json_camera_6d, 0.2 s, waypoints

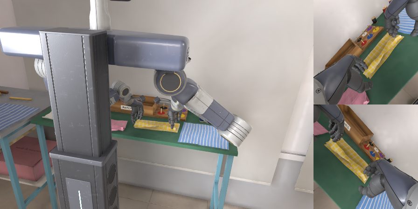R 78 101 1204, -3 91 40, -4 -40 91, 40, tips 15 19 124, 21 74 126, 4 75 125, -13 75 122, -28 77 109. L -108 80 1235, -4 91 40, -47 34 -81, 40, tips 15 -19 125, 21 -74 125, 4 -75 126, -13 -75 122, -27 -77 109. Base. Camera 631, 4 -92 -40
{"right": {"position": [0.078, 0.101, 1.204], "rotation": [-0.999, -0.013, -0.045, -0.036, -0.405, 0.914], "gripper": 0.040, "thumb": [0.015, 0.019, 0.124], "index": [0.021, 0.074, 0.126], "middle": [0.004, 0.075, 0.125], "ring": [-0.013, 0.075, 0.122], "little": [-0.028, 0.077, 0.109]}, "left": {"position": [-0.108, 0.080, 1.235], "rotation": [0.882, 0.218, -0.418, -0.470, 0.340, -0.815], "gripper": 0.040, "thumb": [0.015, -0.019, 0.125], "index": [0.021, -0.074, 0.125], "middle": [0.004, -0.075, 0.126], "ring": [-0.013, -0.075, 0.122], "little": [-0.027, -0.077, 0.109]}, "base": [0.000, 0.000, 0.000]}

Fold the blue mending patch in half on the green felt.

{"right": {"position": [0.075, 0.093, 1.186], "rotation": [-0.999, -0.014, -0.046, -0.036, -0.402, 0.915], "gripper": 0.040, "thumb": [0.015, 0.019, 0.124], "index": [0.021, 0.074, 0.126], "middle": [0.004, 0.074, 0.126], "ring": [-0.012, 0.074, 0.121], "little": [-0.028, 0.077, 0.109]}, "left": {"position": [-0.109, 0.070, 1.222], "rotation": [0.882, 0.218, -0.418, -0.470, 0.339, -0.815], "gripper": 0.040, "thumb": [0.015, -0.019, 0.125], "index": [0.021, -0.074, 0.125], "middle": [0.004, -0.075, 0.125], "ring": [-0.013, -0.075, 0.122], "little": [-0.027, -0.076, 0.110]}, "base": [0.000, 0.000, 0.000]}
